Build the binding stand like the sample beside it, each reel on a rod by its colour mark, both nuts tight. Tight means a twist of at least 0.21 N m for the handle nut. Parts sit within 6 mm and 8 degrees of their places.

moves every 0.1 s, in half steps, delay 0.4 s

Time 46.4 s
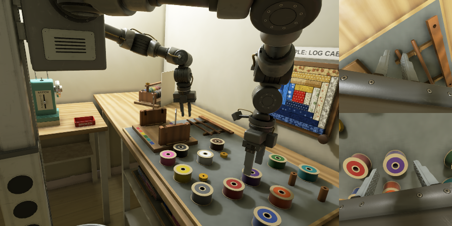C518 R563588388500600500568500574076e542480345 L522590512515598508598486484026e460503531

hold
hold
hold
R500526500 L505518503
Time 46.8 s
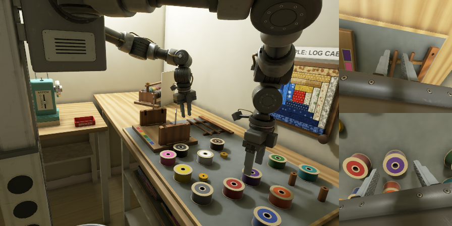C518 R563588388500600500568500574076e542480345 L522590512516598508588482544026e458508530

R500548500 L508536504502500499500
R499554498 L508542504
R502542499500500500470 L508532504500500500474
R500526500 L503520503
R498510501 L500508500
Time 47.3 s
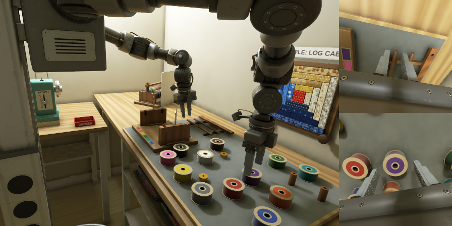C518 R563590388500600500568500574076e542481346 L523591512516598508588483545026e458508530

hold
hold
hold
hold
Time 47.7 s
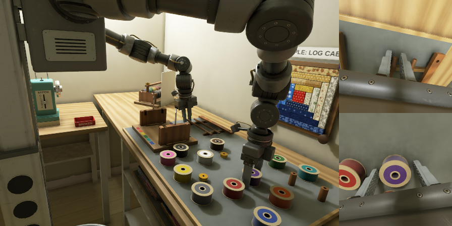C518 R563599388500600499568501574071e542487349 L524598513515599508588483545011e459511526

hold
R502472506508500499500 L502476499500500494500
R503444514515500501500 L508450499500502487500
R508424531525500500500 L520438502501502477500
R512422547534500501500e485464450 L532442500501504466500
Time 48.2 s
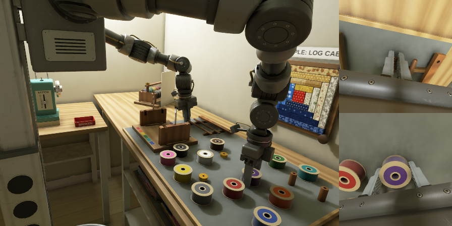C518 R563599388500600500568500574056e542487349 L524598513516598508587483545008e459511526

R517424562539502502500e486472458 L540448501501504460500
R521428569539502502500e487484467 L547452501500504458500
R523432575540500501500e492490475 L551454502500504458500
R523434575540500501500 L553456501500504458500
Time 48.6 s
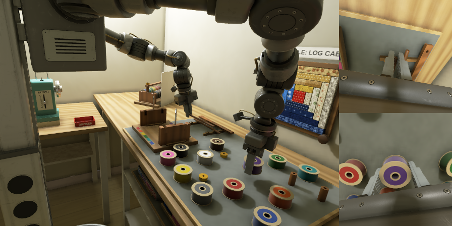C518 R564588392500599513568491573056e541482342 L527589513527596508585472544008e456509532

R522434577540500501500 L553454501500504458500e473504526
R522436579540500501500 L552456499500504458500
R522440579540500501500 L554458499500506458500
R523442581540502499500 L555460500501506460500
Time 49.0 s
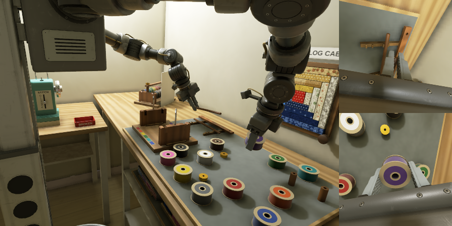C518 R568574406499592539568472568056e539478335 L536579513553584508575448541008e449510541

R522444583540502499500 L555460500503504459500
R521446586540500501500 L557460500502504457500
R522448585539500502500 L557462500500504458500
R521452588539500502500 L558462502500504458500
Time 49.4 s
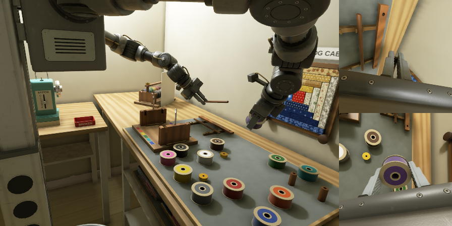C518 R574559424498575566569453555056e538479334 L549569513577563506556427538008e443512546

R517460589538500500500 L557466500502504457500
R515470583538502500500 L558470502502502457500e524528452
R510482566530502501500 L557478500502502457500
R505494545522500501500 L552486499502504461500
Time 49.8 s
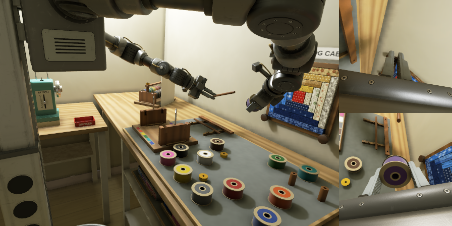C518 R577550440498558582569442543056e539483337 L559562513591542505537415537008e443514544

R502498525 L537500498502502468500
L518508498503502478500
L505510496502500487500
R496500499
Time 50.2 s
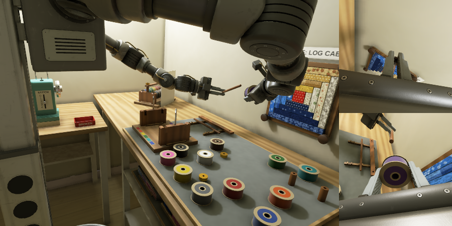C518 R580545457497536593570434528056e541493347 L572557513599510503509407535008e449522531

hold
hold
hold
R482486508
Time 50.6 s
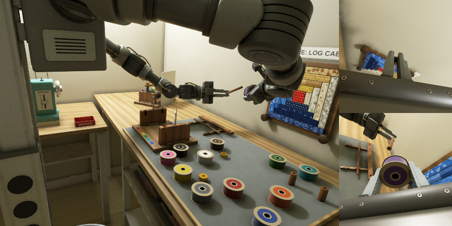C518 R580545458497535594570434527056e541494348 L574558513600499503499406534008e451528522

R463474517502502499500
R460472524
R468480524
R482492523
R494502519
